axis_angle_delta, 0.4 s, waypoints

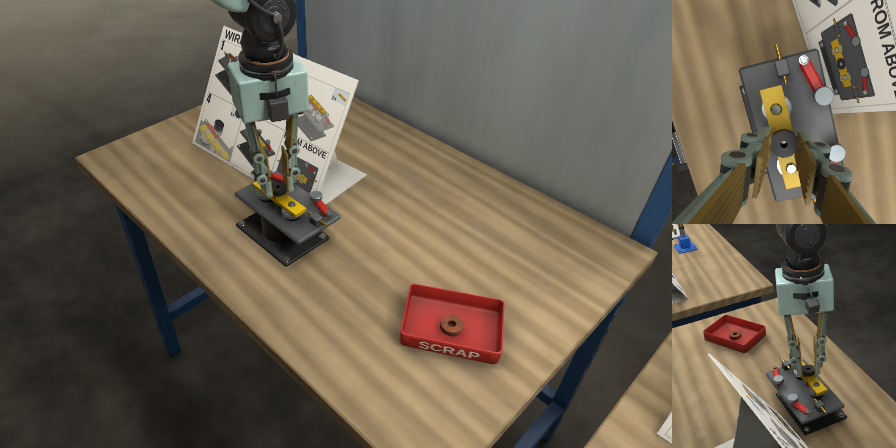R 860 -145 139, 0 0 -100, 93 -38 0, 29. Camera 350 -854 802, 51 54 -67, 73 -69 0

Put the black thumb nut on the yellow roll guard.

position: 0.0 0.0 -0.2; rotation: 0.00 0.01 -1.00 36.9; gripper: 0.0
